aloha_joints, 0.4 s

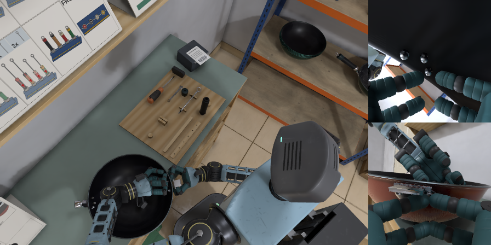R joints -14 4 -42 92 125 -37 -48, 308 171 60, 32 92 24, 93 -35 13, 0, tips 19 -8 109, 19 7 109, -19 4 106, -19 -4 106. L joints 69 77 -109 108 -13 62 5, 318 159 94, -18 -96 -20, 78 -2 -63, 12, tips 19 14 109, 19 -14 109, -19 -14 110, -19 14 109. Torso joints 724. Base. Camera 105 348 1090, 32 -34 -88, -60 -80 9
[1.210, 1.344, -1.910, 1.878, -0.224, 1.075, 0.091, 0.10, 0.019, 0.014, 0.109, 0.019, -0.014, 0.109, -0.019, -0.014, 0.110, -0.019, 0.014, 0.109, -0.238, 0.066, -0.737, 1.605, 2.175, -0.644, -0.833, 0.00, 0.019, -0.008, 0.109, 0.019, 0.007, 0.109, -0.019, 0.004, 0.106, -0.019, -0.004, 0.106, 0.724, 0.000, 0.000, 0.000]

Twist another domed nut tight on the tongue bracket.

[1.210, 1.343, -1.910, 1.877, -0.224, 1.075, 0.090, 0.10, 0.019, 0.014, 0.109, 0.019, -0.014, 0.109, -0.019, -0.014, 0.109, -0.019, 0.014, 0.109, -0.237, 0.066, -0.738, 1.605, 2.175, -0.642, -0.829, 0.09, 0.019, -0.014, 0.109, 0.019, 0.014, 0.109, -0.019, 0.011, 0.107, -0.019, -0.011, 0.107, 0.725, 0.000, 0.000, 0.000]
